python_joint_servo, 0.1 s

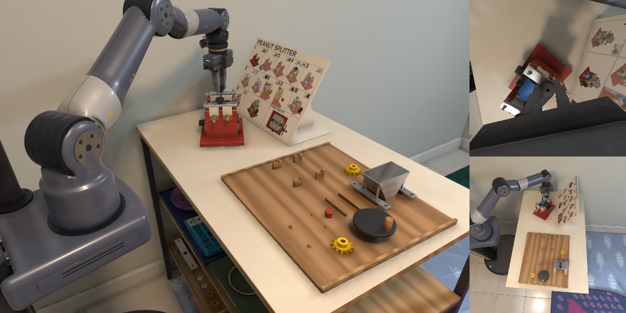R joints -24 63 33 0 83 -81, 648 267 1004, 0 1 -100, 96 27 0, 26. Torso joints 550. Base. Camera -72 -686 1423, 54 67 -51, 76 -65 -3
arm.servo_j([-0.423, 1.107, 0.574, 0.005, 1.454, -1.419])
arm.gripper.move(0.026)
torso.move(0.550)
base.move(0.000, 0.000, 0.000)

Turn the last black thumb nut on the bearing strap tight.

arm.servo_j([-0.421, 1.106, 0.575, 0.011, 1.455, -0.986])
arm.gripper.move(0.000)
